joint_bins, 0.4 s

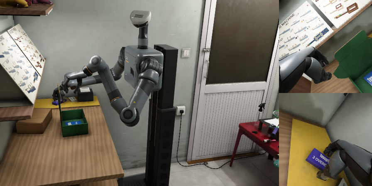R joints 2 46 -10 90 13 -66 64, 541 -519 38, 0 0 -100, 68 -73 0, 64, tips 17 6 124, 27 86 125, 6 87 125, -16 87 121. L joints 28 29 -36 138 8 -99 48, 501 66 313, 25 -6 -97, -96 14 -25, 28, tips 17 -24 124, 26 -69 125, 6 -69 125, -15 -69 121. Torso joints 728. Base. Camera 639 1490 807, -34 -88 -34, -94 35 4

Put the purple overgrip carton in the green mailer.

128 127 127 126 127 130 128 137 128 131 128 128 123 128 128 123 128 128 123 128 128 128 128 128 128 128 128 75 128 128 128 128 128 128 128 128 128 128 128 128 128 128 128 128
